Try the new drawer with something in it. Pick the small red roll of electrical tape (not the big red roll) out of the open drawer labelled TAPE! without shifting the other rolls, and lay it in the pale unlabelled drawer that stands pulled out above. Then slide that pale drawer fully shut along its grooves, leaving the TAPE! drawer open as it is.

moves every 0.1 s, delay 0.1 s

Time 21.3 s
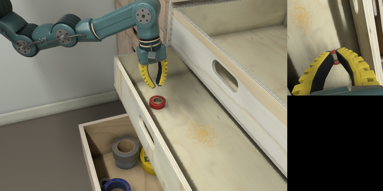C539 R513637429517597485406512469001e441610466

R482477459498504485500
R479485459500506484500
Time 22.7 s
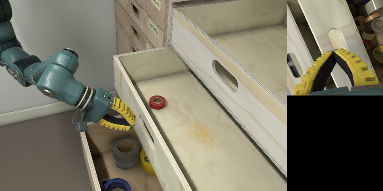C539 R496642388584554497446584497000e407639447

R509512499
R515511505501500498500
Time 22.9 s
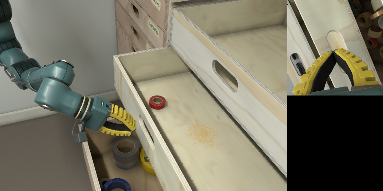C539 R496645386588548499452588500000e405641447

R518506507
R515503506
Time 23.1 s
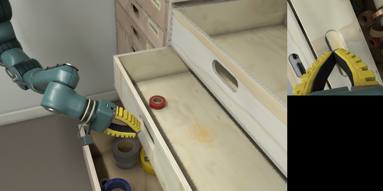C539 R500647388588547500453588501000e406642447

R515499506
R517500507
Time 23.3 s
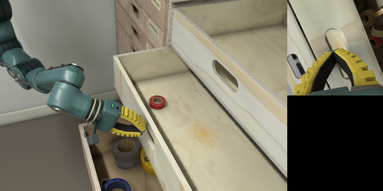C539 R503647389588547499453588501000e408641447

R528500512
R537500515
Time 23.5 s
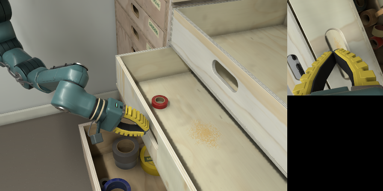C539 R507647390588547499453588501000e409641447

R541500517
R541500517
